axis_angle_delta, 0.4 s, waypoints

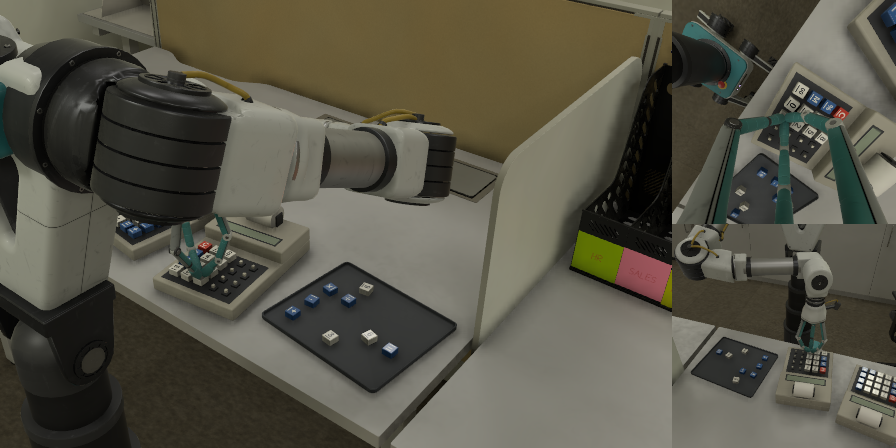R 339 125 58, 0 0 -100, 99 13 0, 0, tips 0 -5 200, 7 4 200, -5 4 200. Camera -344 -670 821, 67 50 -55, 61 -79 1

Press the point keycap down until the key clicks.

position: 0.0 0.0 -1.2; thumb: 0.0 0.6 -0.3; index: -0.6 -0.4 -0.3; middle: 0.7 -0.4 -0.3
